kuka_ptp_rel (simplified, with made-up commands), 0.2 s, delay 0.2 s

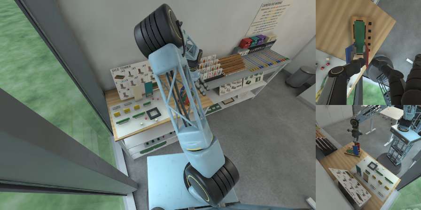R joints -30 44 -53 106 -144 -48 -85, 689 -133 237, -1 -14 -99, -70 -71 11, 16, tips 0 -21 176, 30 125 157, 0 19 178, -30 125 157. Torso joints 605. Camera 14 196 929, 60 -6 -80, -10 -100 0

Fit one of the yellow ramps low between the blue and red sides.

PTP_REL {A1 -0.21, A2 -0.20, A3 -0.33, A4 -0.33, A5 -0.31, A6 -0.54, A7 0.28}
GRIP(16.5)
